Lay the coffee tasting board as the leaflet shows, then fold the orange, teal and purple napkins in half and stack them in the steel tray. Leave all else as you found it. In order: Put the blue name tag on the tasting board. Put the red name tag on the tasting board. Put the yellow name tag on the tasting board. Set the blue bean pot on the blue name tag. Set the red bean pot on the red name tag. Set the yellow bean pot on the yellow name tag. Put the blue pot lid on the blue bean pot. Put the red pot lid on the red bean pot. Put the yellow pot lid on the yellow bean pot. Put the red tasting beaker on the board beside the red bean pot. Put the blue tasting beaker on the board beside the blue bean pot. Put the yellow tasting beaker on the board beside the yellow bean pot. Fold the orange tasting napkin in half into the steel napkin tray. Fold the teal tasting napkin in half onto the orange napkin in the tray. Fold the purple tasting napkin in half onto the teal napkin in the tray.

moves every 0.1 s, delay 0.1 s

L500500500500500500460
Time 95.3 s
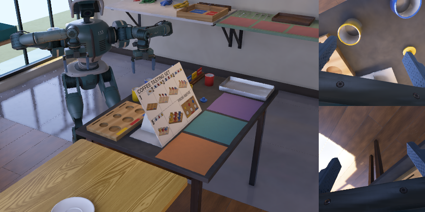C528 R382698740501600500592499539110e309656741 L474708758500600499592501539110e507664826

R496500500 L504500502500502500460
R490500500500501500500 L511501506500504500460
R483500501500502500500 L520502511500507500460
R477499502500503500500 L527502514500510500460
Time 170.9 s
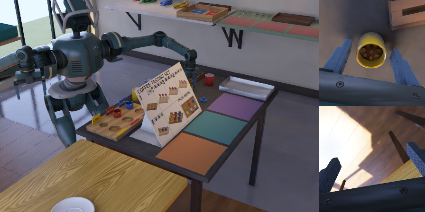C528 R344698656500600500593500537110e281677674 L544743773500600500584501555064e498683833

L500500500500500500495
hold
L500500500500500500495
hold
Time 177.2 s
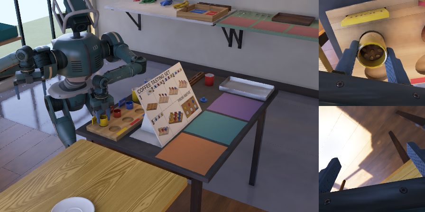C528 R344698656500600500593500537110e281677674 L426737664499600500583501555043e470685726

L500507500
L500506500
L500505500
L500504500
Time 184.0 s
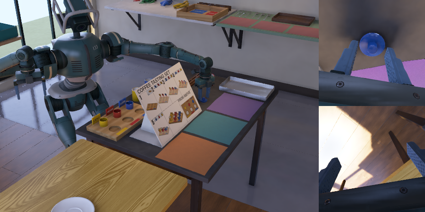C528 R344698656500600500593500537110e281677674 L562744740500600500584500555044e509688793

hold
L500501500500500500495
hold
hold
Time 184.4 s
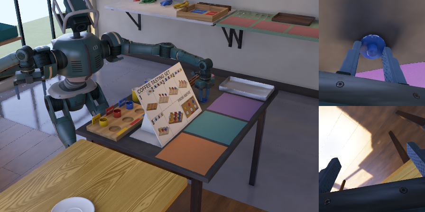C528 R344698656500600500593500537110e281677674 L562745740500600500584500555035e509688793

L500499500500500500495
hold
L500500500500500500495
hold
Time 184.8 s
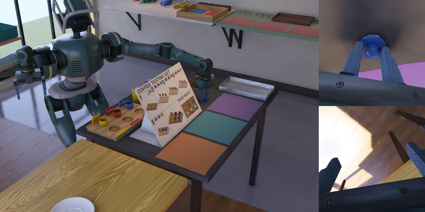C528 R344698656500600500593500537110e281677674 L562745740500600500584500555029e509688793

L500500500500500500495
hold
L500500500500500500495
L500500500
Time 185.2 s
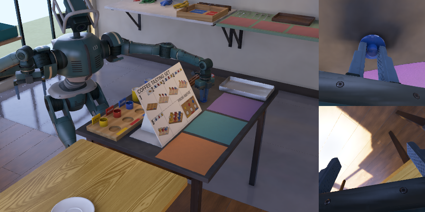C528 R344698656500600500593500537110e281677674 L562745740500600500584500555019e509688793

L500500500500500500495
hold
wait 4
L500492500
L500483500
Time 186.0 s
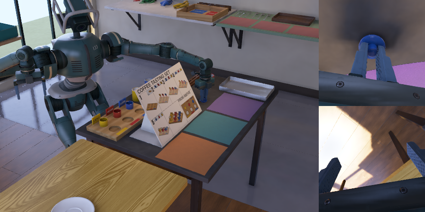C528 R344698656500600500593500537110e281677674 L562745740500600500584500555015e509688793

L499473502
L496468505
L487470516e500487526
L477477527
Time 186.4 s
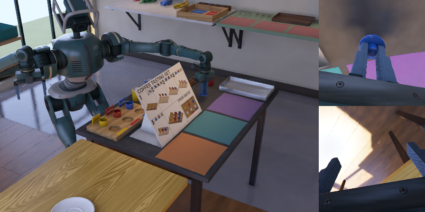C528 R344698656500600500593500537110e281677674 L561733741500600500584500555015e509685795

L472485535
L469489537
L467491535
L463491532
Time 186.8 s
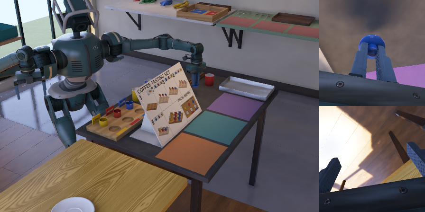C528 R344698656500600500593500537110e281677674 L551727754501600500584499555015e506682814

L459492524
L455493515
L453494505
L451496497
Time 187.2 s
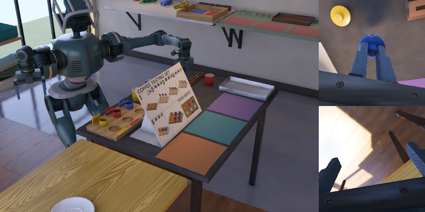C528 R344698656500600500593500537110e281677674 L534723764501600500584499555015e499681831

L452497490
L453497485
L454498481
L455498477
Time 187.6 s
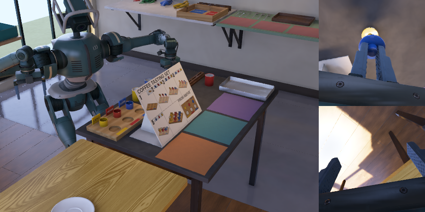C528 R344698656500600500593500537110e281677674 L511721760501600500584499555015e498681834

L458498474
Re500500500 L460498472e514498470
L462499469
L464499467500500500500
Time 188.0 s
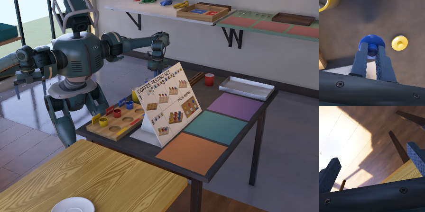C528 R344698656500600500593501537110e281677674 L493721749500600500584500555015e503681824

L465499466
L466499464
L467499464e505497449
L467499464e502495449
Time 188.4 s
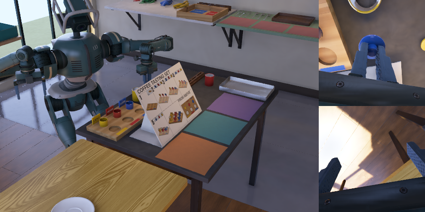C528 R344698656500600500593501537110e281677674 L479720734500600501584499555015e508681804

L466498464
L466499465
L467500465
L470502468
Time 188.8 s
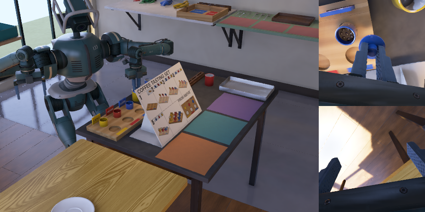C528 R344698656500600500593501537110e281677674 L466720721500600501584499555015e508679781

L479510477
L488519488
L496520496
L499514499
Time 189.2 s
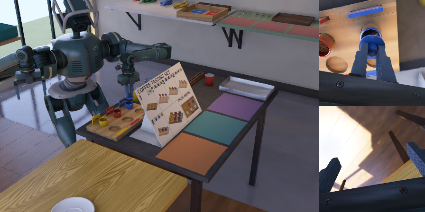C528 R344698656500600500593500537110e281677674 L456725710500600501584500555015e504681767

L500507500
hold
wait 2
L500501500
L500503500
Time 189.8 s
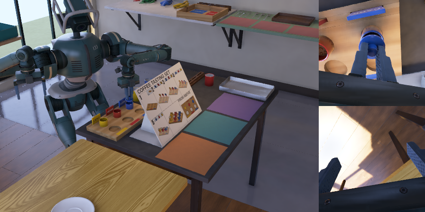C528 R344698656500600500593500537110e281677674 L456728710500600500584500555015e504683767

L500505500
L500506500499500499500
L500506500
L500506500
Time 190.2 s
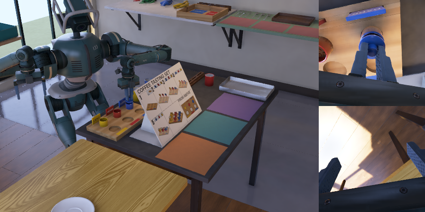C528 R344698656500600500593500537110e281677674 L456730710500600500584500555015e504684767

L500506500
L500506500
L500505500
L501503500
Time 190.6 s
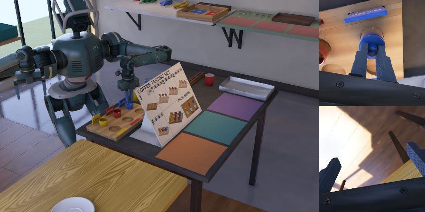C528 R344698656500600500593500537110e281677674 L456732710501600500584500555015e504685768

hold
hold
L500501500
hold
L500501500500500500523
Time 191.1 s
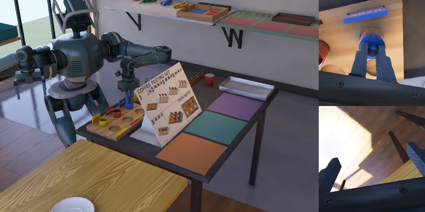C528 R344698656500600500593500537110e281677674 L456733710500600500584500555015e505686768

L500500500
L500499500
hold
hold
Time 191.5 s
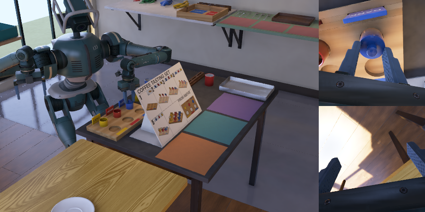C528 R344698656500600500593500537110e281677674 L456733710500600500584500555037e505686768

hold
L500491500
L501482501e500488499
L506476506501500500500e503486506
L512475513e505487516
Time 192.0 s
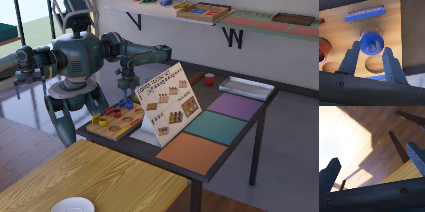C528 R344698656500600500593500537110e281677674 L456729710500600500584500555038e505683768

L523483523
L531493532
L536499537500500501500
L536500537
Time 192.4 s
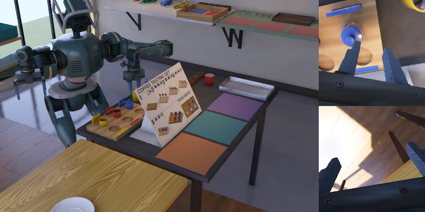C528 R344698656500600500593500537110e281677674 L465722720500600500584500555038e508680780

L536500537
L535500538
L533501539
L532502540
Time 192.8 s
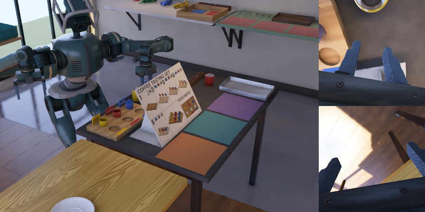C528 R344698656500600500593500537110e281677674 L479722734500600500584500555038e508681805

L531502541
L530502542
L528502543
L527503544
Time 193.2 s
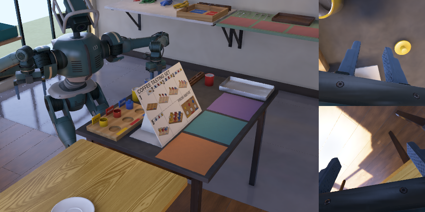C528 R344698656500600500593500537110e281677674 L494723753500600500584500555038e501681827

L526503544
L525503544
L525504545e471500532
L524504546
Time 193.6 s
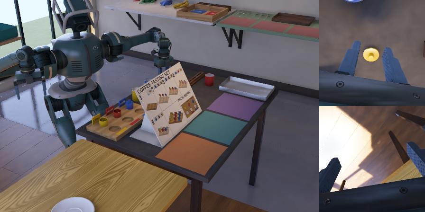C528 R344698656500600500593500537110e281677674 L505724772500600500584500555038e489679845

L523504546
L522504546
L522504546
L522504546e479501514
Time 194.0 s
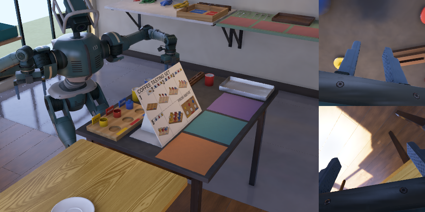C528 R344698656500600500593500537110e281677674 L515726792500600500584500555038e476679856

L522505546e482502511
L522507544500500500500e486501508
L518518537
L513529528
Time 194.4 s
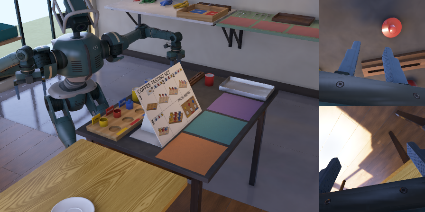C528 R344698656500600500593500537110e281677674 L525728812500600500584500555038e468679861

L507534515
L503530505
L501523500
L500515500
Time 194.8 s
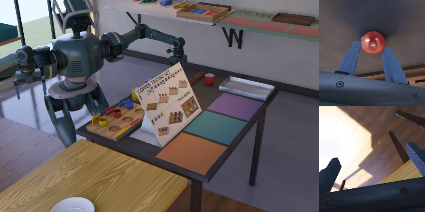C528 R344698656500600500593500537110e281677674 L529741819500600500584500555038e467679862

L499508500
hold
hold
hold
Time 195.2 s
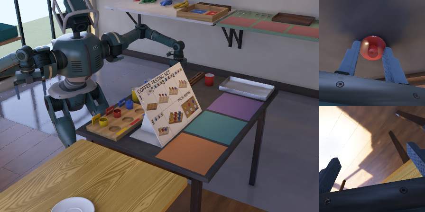C528 R344698656500600500593500537110e281677674 L529745819500600500584500555038e467679862

L500500500500500500495
hold
L500500500500500501495
hold
L500500500500500500495
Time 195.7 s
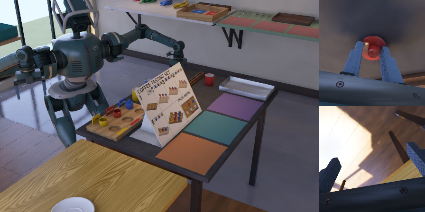C528 R344698656500600500593500537110e281677674 L529745819500600500584500555028e467679862

hold
L500500500500500500495
hold
L500500500500500500495
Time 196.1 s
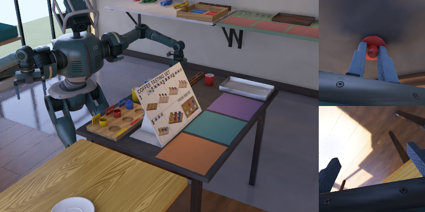C528 R344698656500600500593500537110e281677674 L529745819500600500584500555018e467679862

hold
L500500500500500500495
hold
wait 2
L500491500
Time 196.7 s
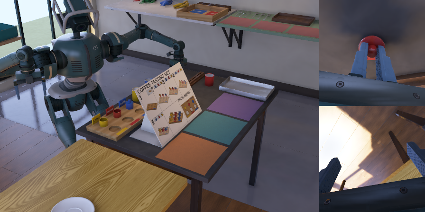C528 R344698656500600500593500537110e281677674 L529745819500600500584500555015e467679862

L500482500e498502501
L500472500e498502501
L500465499e499500500
L498458494e502500499
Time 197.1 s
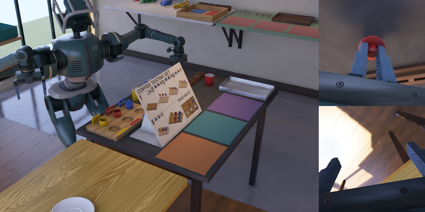C528 R344698656500600500593500537110e281677674 L529736819500600500584500555015e467679862

L494457488
L488468475
L482483462
L479494455500500500500
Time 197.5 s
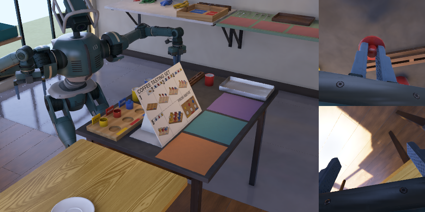C528 R344698656500600500593500537110e281677674 L525721812500600500584500555015e468679861

L478499454
L477500454
L477500454
L478500454e527504478
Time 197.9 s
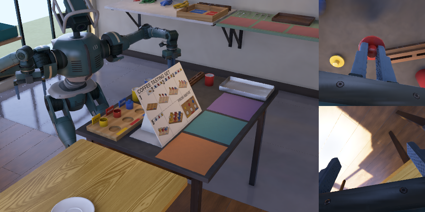C528 R344698656500600500593500537110e281677674 L515720792500600500584500555015e476678857

L478500454
L477500454500500500500
L476500455
L475500455
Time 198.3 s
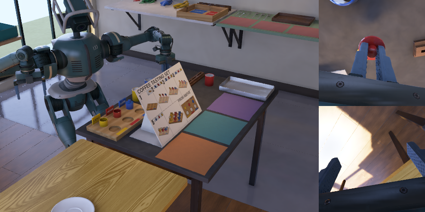C528 R344698656500600500593500537110e281677674 L505720772500600501584499555015e488680846

L474500456
L473500457
L473500457
Re500500500 L472500457e520500451
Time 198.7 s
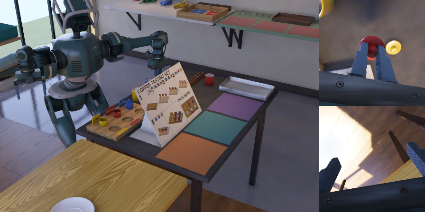C528 R344698656500600500593500537110e281677674 L494720753500600501584500555015e500681829

L471500458
L471500459
L470500459
L469500459
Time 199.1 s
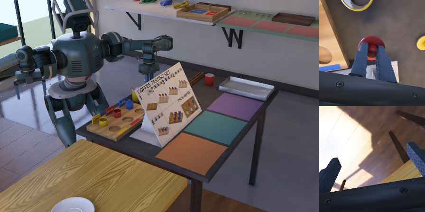C528 R344698656500600500593500537110e281677674 L482720735500600501584500555015e508682807

L468500460
L467500461499500499500
L467500462e492497447
L467500462e487495449
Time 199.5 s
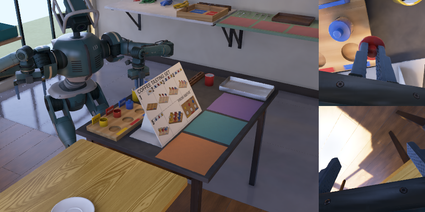C528 R344698656500600500593501537110e281677674 L469720720500600501584500555015e508682782

L467500461e484495451
L466500461
L467500462
L467500462
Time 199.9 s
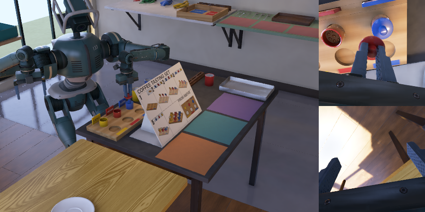C528 R344698656500600500593500537110e281677674 L453720702500600501584499555015e502680761

L470502464
L477510473
L486517483
L494518493
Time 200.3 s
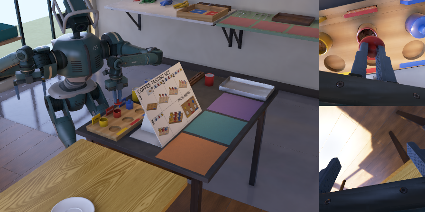C528 R344698656500600500593500537110e281677674 L442723688500600501584499555015e492680744

L498514498
L500508500
hold
hold
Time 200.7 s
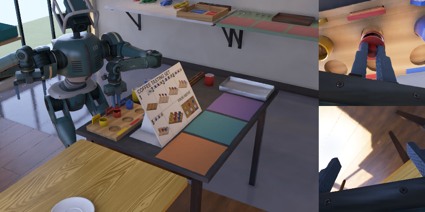C528 R344698656500600500593500537110e281677674 L441728687500600500584500555015e490683743

hold
L500501501
L500503501
L500505501
L500506500
L500506500
